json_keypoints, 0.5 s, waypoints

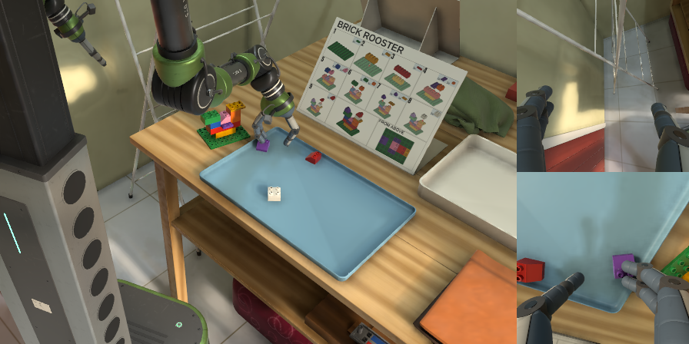R 459 -312 44, 0 0 -100, -9 100 0, 49, tips 0 -34 145, 12 33 146, -12 33 146. L 487 281 193, 66 10 -74, -42 -78 -47, 126, tips 0 75 145, 12 -74 147, -12 -74 147. Base. Camera -657 -661 951, 71 25 -66, 36 -93 4
{"right": {"points": [458.7, -312.8, 164.0, 462.0, -347.0, 43.8, 455.8, -277.9, 44.1], "thumb": [0.0, -33.6, 145.1], "index": [11.5, 33.0, 146.4], "middle": [-11.5, 32.7, 146.4]}, "left": {"points": [408.2, 269.5, 282.6, 456.9, 224.3, 158.9, 518.0, 337.7, 227.8], "thumb": [0.0, 75.2, 145.4], "index": [11.5, -74.1, 146.5], "middle": [-11.5, -74.1, 146.5]}, "base": [0.0, 0.0, 0.000]}

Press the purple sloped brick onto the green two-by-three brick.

{"right": {"points": [450.6, -327.2, 157.9, 454.1, -361.5, 37.8, 447.8, -291.9, 38.1], "thumb": [0.0, -33.8, 145.1], "index": [11.5, 33.4, 146.4], "middle": [-11.5, 33.1, 146.5]}, "left": {"points": [408.3, 269.7, 282.5, 457.1, 224.5, 158.7, 518.2, 337.9, 227.7]}, "base": [-0.2, 0.0, 0.000]}
